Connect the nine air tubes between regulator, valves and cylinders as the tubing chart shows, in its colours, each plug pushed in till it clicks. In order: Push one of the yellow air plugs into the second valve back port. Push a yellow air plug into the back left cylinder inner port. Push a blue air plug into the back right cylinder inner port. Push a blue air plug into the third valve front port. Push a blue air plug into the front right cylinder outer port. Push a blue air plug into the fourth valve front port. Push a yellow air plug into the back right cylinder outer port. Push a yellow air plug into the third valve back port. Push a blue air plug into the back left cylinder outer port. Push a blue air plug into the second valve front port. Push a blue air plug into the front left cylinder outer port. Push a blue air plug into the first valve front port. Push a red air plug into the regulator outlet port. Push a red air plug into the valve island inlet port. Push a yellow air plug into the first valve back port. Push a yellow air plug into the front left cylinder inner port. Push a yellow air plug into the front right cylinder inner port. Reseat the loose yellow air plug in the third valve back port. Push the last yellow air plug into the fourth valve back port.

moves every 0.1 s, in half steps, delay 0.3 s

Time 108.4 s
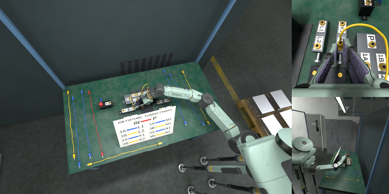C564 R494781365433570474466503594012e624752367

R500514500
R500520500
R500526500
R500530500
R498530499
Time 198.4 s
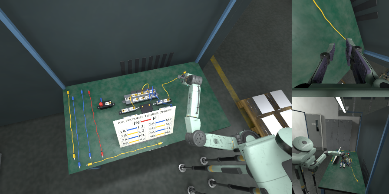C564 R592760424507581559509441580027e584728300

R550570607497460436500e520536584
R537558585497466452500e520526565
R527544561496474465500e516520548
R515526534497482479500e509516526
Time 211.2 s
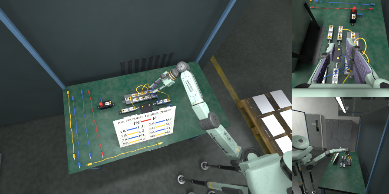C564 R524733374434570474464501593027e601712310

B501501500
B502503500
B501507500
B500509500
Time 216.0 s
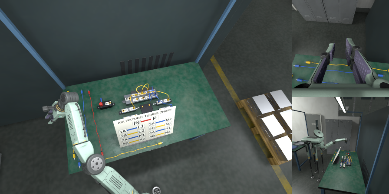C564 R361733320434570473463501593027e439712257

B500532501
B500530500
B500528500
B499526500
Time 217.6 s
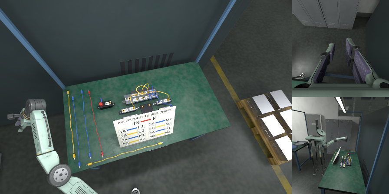C564 R326733310434570473463501593027e404712247

B524514499
B538521500
B547526500
B551528500
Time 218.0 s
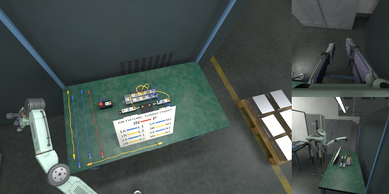C564 R323732313434570474463501593027e400712250

B548527499
B540522500
B528515500
R503496497500500500500 B513507500
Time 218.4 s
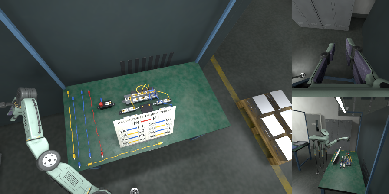C564 R308734328434570473463501593027e388712262

hold
hold
hold
hold
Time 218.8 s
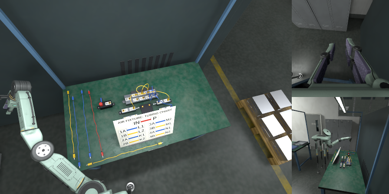C564 R300734336435571473463501593027e378712273

R499502502
hold
hold
hold
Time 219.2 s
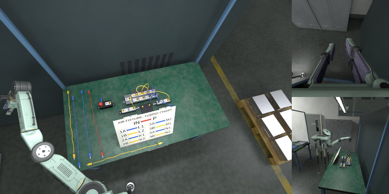C564 R301733335434571473463501593027e378712272

R507498480505512491500
R520498459510524482500e444472385
R535498448513530479500e434486366
R548506457514530478500e446502382
R557514465511530475500
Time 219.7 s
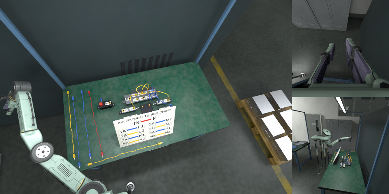C564 R302734333436573478468501595027e373708261

R557514465508530475500
R559516466508532475500
R559518466507532474500
R560520467504532474500
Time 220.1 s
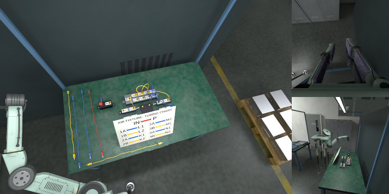C564 R312735324445584498489495599027e364709238

R560520467504530474500e486522440
R560520470503530476500e488524447
R560520470501532474500e488528455
R562522472500532473500e489532464
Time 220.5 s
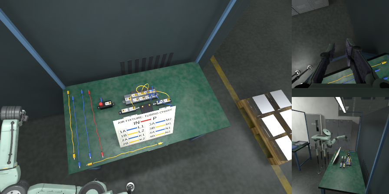C564 R322738318458590511508491599027e361712227

R560524470498532475500e493522465
R562524472497532476500e495520469
R565524471497532476500e493526475
R565526471495532475500e490536481
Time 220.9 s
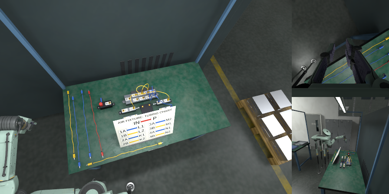C564 R335742312478595520528487595027e358718217

R566526470493532475500e491536486
R566528470493534475500e494526489
R567528471493534478500e500506484
R570530471490532478500e501506487
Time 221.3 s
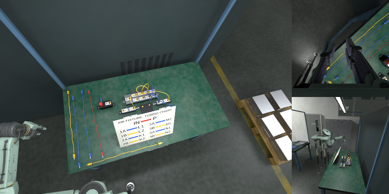C564 R350748305501598520548482586027e356725210

R570530471490532478500e497516495
R572532472490534478500e496516499
R574534469489534480500e497510500
R577536469487532481500e501496498
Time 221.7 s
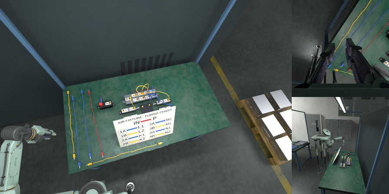C564 R364754299520597512564478574027e356727208

R580538469487532481500e499502504
R580538469487532481500e494516513
R581542467485534481500e490528521
R584546464485534481500e489534525
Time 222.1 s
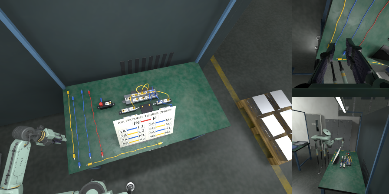C564 R377760294533595500575474561027e356728207

R588550463485534484500e489534528
R588554460486532485500e491536529
R581556459485530487500e491538529
R561552463488524489500e493536523
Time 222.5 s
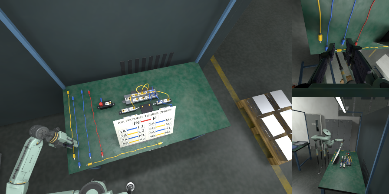C564 R397770286543588480585468542027e354734212

R539542470491518492500e495528515
R516524482
hold
R500500500500500500500
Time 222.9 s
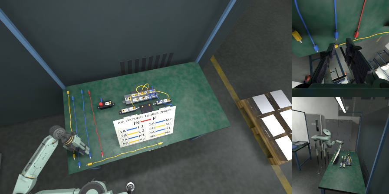C564 R412781278544582463589465528027e353741217

hold
R499504502
R497524503503502497500
R495546506502502494500
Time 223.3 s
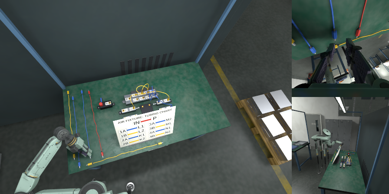C564 R413783277544581461589464527027e352742217

R496548505e498530499
R499536502501500498500
R500522500
R500516500
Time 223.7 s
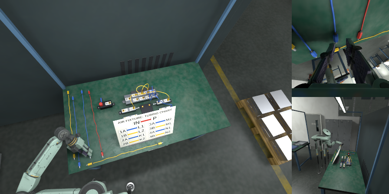C564 R412789277546580461589461525027e352748217

R499510502
R502510501502500501473
hold
hold
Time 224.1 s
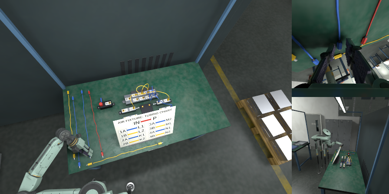C564 R412793277546580461589461525026e352749216

hold
hold
hold
hold
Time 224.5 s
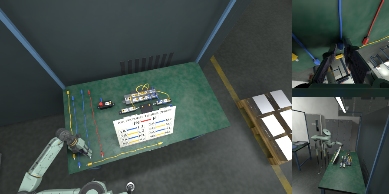C564 R412794277545581462589462525013e352749217

hold
hold
hold
R502494501
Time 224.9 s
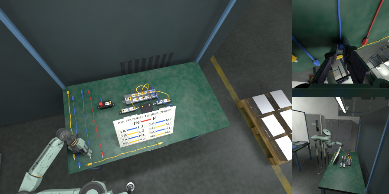C564 R412794277545581462589462525012e352749216

R502480501
R501460498e502474501
R500444500e502464501
R500424500e503456503
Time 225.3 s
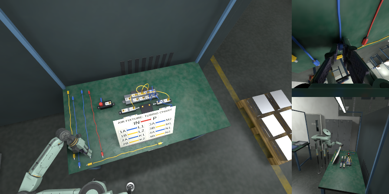C564 R412793278545581462589462525012e352749217

R502410504501500498500e505452507
R506410524514504502500e505452515
R513420549527506505500e506456527
R523430571536506507500e506464539
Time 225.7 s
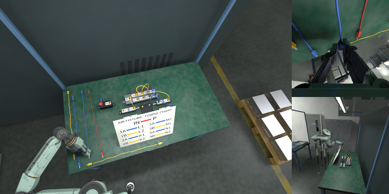C564 R412780278545581462589462525012e353740217

R531444583537506506500e506470548
R536454587537506506500e506476551
R538458591540506506500e508480552
R539462589541506504500e509484548
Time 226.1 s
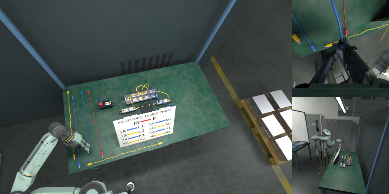C564 R415765286541588475591462515012e354733222

R540466591540506503500e510484546
R543470593540506503500e512486550
R545474595540508503500e512490550
R546478593541508504500e512494547
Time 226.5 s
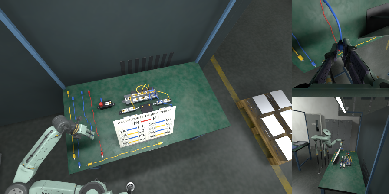C564 R423755307536593500593464499012e356727235

R547482592541508504500e513498546
R550488589540508503500e513500543
R551494587540508503500e513504543
R554500584541510501500e511512542
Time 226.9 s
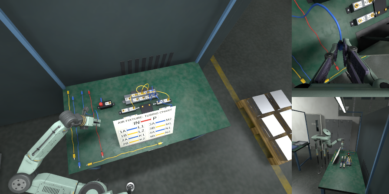C564 R433750326534591524594469484012e359725246

R555508580541510501500e510516538
R559518572538510502500e511518539
R563530565538512502500e510526538
R566546552541512501500
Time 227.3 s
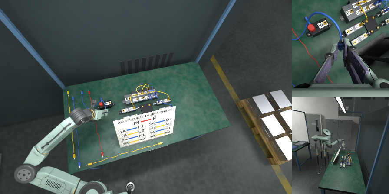C564 R444749344535582546593477470012e362726255

R565562535540512500500
R559572511538514499500
R549576492535516499500
R538568480531514498500
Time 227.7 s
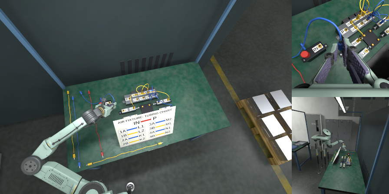C564 R457756356538567563590488458012e364733263

R526550480523510498500
R513526488511506499500
hold
hold
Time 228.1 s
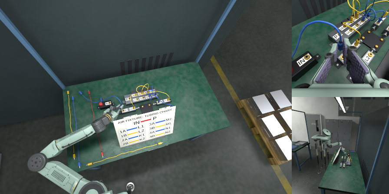C564 R465768356545553572586498449012e362745263

R500502500
R500506500
R500522500503500500500
R498538499
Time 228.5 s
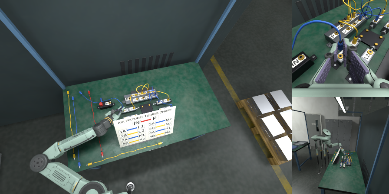C564 R467772354547549574584500446012e361750262

R498540499503500500500
R500530500
R500520500
R500518500
